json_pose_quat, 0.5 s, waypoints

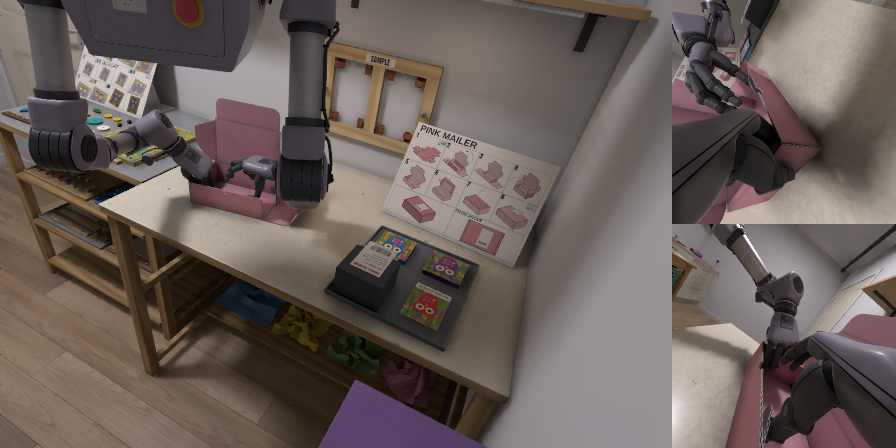R 245 -59 76, 21 45 -87, 37 78 50, 82, tips 14 -2 125, 25 96 125, 5 96 125, -11 40 65, -27 38 59. L 295 81 33, 41 5 -91, 20 97 14, 3, tips 13 -36 124, 21 -54 122, 5 -54 120, -12 -43 56, -28 -40 51. Base. Camera -766 -271 676, 82 -6 -56, 1 -99 12
{"right": {"position": [0.245, -0.059, 0.076], "rotation": [0.055, 0.211, 0.943, 0.252], "gripper": 0.082, "thumb": [0.014, -0.002, 0.125], "index": [0.025, 0.096, 0.125], "middle": [0.005, 0.096, 0.125], "ring": [-0.011, 0.040, 0.065], "little": [-0.027, 0.038, 0.059]}, "left": {"position": [0.295, 0.081, 0.033], "rotation": [0.203, 0.114, 0.971, 0.049], "gripper": 0.003, "thumb": [0.013, -0.036, 0.124], "index": [0.021, -0.054, 0.122], "middle": [0.005, -0.054, 0.120], "ring": [-0.012, -0.043, 0.056], "little": [-0.028, -0.040, 0.051]}, "base": [0.000, 0.000, 0.000]}

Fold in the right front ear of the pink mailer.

{"right": {"position": [0.235, -0.062, 0.076], "rotation": [0.054, 0.212, 0.942, 0.253], "gripper": 0.081, "thumb": [0.016, 0.000, 0.125], "ring": [-0.012, 0.040, 0.065], "little": [-0.027, 0.037, 0.059]}, "left": {"position": [0.291, 0.081, 0.027], "rotation": [0.199, 0.117, 0.972, 0.049], "gripper": 0.000, "thumb": [0.020, -0.069, 0.109], "index": [0.020, -0.044, 0.117], "middle": [0.005, -0.045, 0.115], "ring": [-0.012, -0.044, 0.057], "little": [-0.028, -0.040, 0.050]}}
